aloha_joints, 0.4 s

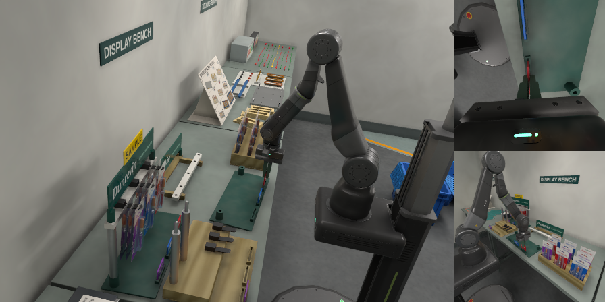R joints 11 36 115 0 29 -97, 386 -130 66, 0 0 -100, 100 -5 0, 3. Torso joints 524. Base. Camera 333 1250 880, 14 -87 -47, -97 -21 10
[0.189, 0.627, 2.006, -0.007, 0.508, -1.700, 0.02, 0.524, 0.000, 0.000, 0.000]

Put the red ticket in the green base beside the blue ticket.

[0.184, 0.629, 2.006, -0.007, 0.506, -1.695, 0.00, 0.524, 0.000, 0.000, 0.000]
